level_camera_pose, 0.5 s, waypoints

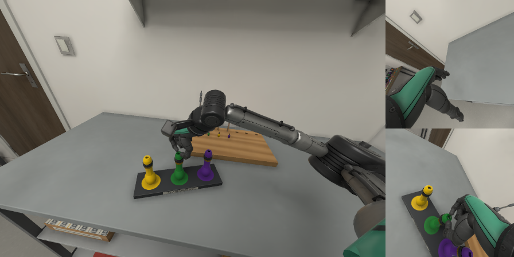R -27 299 327, 0 100 -1, -64 1 77, 6, tips 18 31 107, 18 62 108, 6 43 74, -10 40 65, -21 39 59. L -461 147 206, 0 100 0, 35 0 -94, 96, tips 15 12 123, 21 -106 124, 4 -106 125, -13 -107 122, -28 -104 102. Base. Head -20 23. Camera 435, 3 51 86, 100 -5 0
R493575332500600499436501577006t500500500i500500500m500500500r500500500l500500500 L385537301500600500535500406096t500500500i500500500m500500500r500500500l500500500 B500500500 E500500

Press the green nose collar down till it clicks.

R493574332501600499436501577005t500501500i500501501r500500501l500500501
